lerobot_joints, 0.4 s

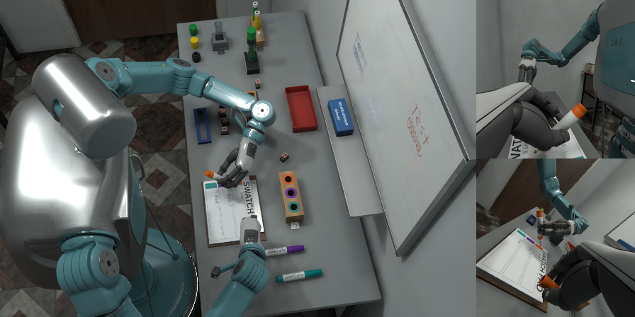R joints 37 43 -40 116 80 -56 -37, 431 -88 74, 7 30 -95, 19 93 31, 13, tips 15 32 124, 22 59 125, 5 60 125. L joints 54 33 -56 82 120 -87 -38, 375 90 83, -74 -23 -63, -10 97 -23, 13, tips 15 -31 125, 21 -60 125, 4 -60 125. Torso joints 226. Base. Camera 375 -581 1326, 4 51 -86, 99 -12 -3
{"right_j1.pos": 36.7, "right_j2.pos": 43.3, "right_j3.pos": -39.8, "right_j4.pos": 115.9, "right_j5.pos": 80.2, "right_j6.pos": -56.2, "right_j7.pos": -36.8, "right_grip.pos": 13, "right_thumb_x.pos": 15.1, "right_thumb_y.pos": 32.2, "right_thumb_z.pos": 123.8, "right_index_x.pos": 21.7, "right_index_y.pos": 59.4, "right_index_z.pos": 125.5, "right_middle_x.pos": 4.7, "right_middle_y.pos": 60.1, "right_middle_z.pos": 124.8, "left_j1.pos": 54.2, "left_j2.pos": 32.9, "left_j3.pos": -55.5, "left_j4.pos": 81.7, "left_j5.pos": 120.2, "left_j6.pos": -86.7, "left_j7.pos": -38.2, "left_grip.pos": 14, "left_thumb_x.pos": 15.2, "left_thumb_y.pos": -31.3, "left_thumb_z.pos": 124.7, "left_index_x.pos": 21.4, "left_index_y.pos": -59.8, "left_index_z.pos": 125.0, "left_middle_x.pos": 4.3, "left_middle_y.pos": -59.5, "left_middle_z.pos": 125.3, "t1.pos": 226.3, "forward.pos": 0.0, "left.pos": 0.0, "turn_left.pos": 0.0}

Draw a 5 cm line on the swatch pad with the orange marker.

{"right_j1.pos": 36.7, "right_j2.pos": 43.3, "right_j3.pos": -39.8, "right_j4.pos": 115.9, "right_j5.pos": 80.3, "right_j6.pos": -56.2, "right_j7.pos": -36.8, "right_grip.pos": 0, "right_thumb_x.pos": 17.0, "right_thumb_y.pos": 47.2, "right_thumb_z.pos": 118.8, "right_index_x.pos": 20.8, "right_index_y.pos": 49.1, "right_index_z.pos": 122.0, "right_middle_x.pos": 4.7, "right_middle_y.pos": 55.7, "right_middle_z.pos": 122.8, "left_j1.pos": 54.0, "left_j2.pos": 32.4, "left_j3.pos": -55.5, "left_j4.pos": 79.4, "left_j5.pos": 121.1, "left_j6.pos": -87.9, "left_j7.pos": -38.3, "left_grip.pos": 1, "left_thumb_x.pos": 16.4, "left_thumb_y.pos": -48.8, "left_thumb_z.pos": 119.4, "left_index_x.pos": 20.8, "left_index_y.pos": -50.8, "left_index_z.pos": 122.0, "left_middle_x.pos": 4.4, "left_middle_y.pos": -51.8, "left_middle_z.pos": 122.3, "t1.pos": 226.3, "forward.pos": 0.0, "left.pos": 0.1, "turn_left.pos": 0.0}
